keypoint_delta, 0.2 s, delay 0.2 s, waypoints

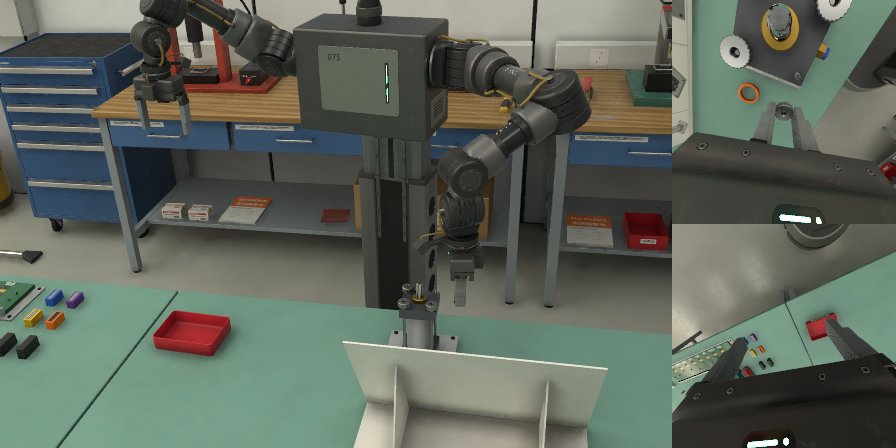R -439 590 1656, 0 100 0, 90 0 -43, 110. L 208 876 1302, 0 100 1, 9 -1 100, 23. Camera 1018, -3 47 88, 100 6 0

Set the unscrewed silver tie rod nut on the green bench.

R500500500 L535557497513501468488500530
